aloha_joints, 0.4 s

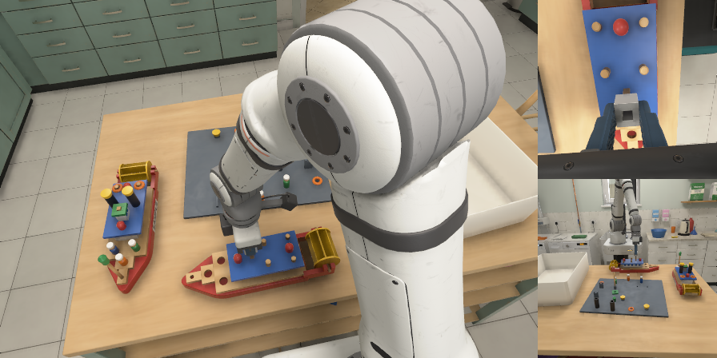R joints -27 17 134 1 30 115, 385 166 143, -1 0 -100, -100 -2 1, 24. Torso joints 568. Base. Camera 49 156 796, 60 -8 -79, -18 -98 -5
[-0.468, 0.294, 2.335, 0.010, 0.518, 2.013, 0.22, 0.568, 0.000, 0.000, 0.000]

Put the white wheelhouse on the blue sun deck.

[-0.466, 0.303, 2.346, 0.015, 0.490, 2.007, 0.00, 0.568, 0.000, 0.000, 0.000]
